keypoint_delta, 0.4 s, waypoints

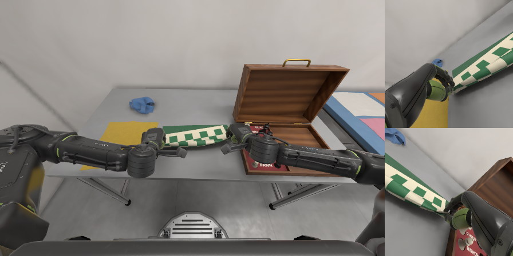R 174 474 352, -3 95 30, -10 -30 95, 0, tips 17 44 122, 24 58 124, 5 55 123, -10 43 56, -22 42 51. L -130 455 310, -3 95 30, 10 30 -95, 0, tips 16 -45 122, 24 -53 124, 5 -53 123, -10 -43 56, -22 -41 51. Base. Head 0 49. Camera 530, 0 75 66, 100 0 0

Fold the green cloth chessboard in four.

R501521484499501500498501500t501519490i498489495m500492496r500500500l500500500 L501536479499499499498499499t502481490i497510495m500509495r499501501l500500500 B500500500
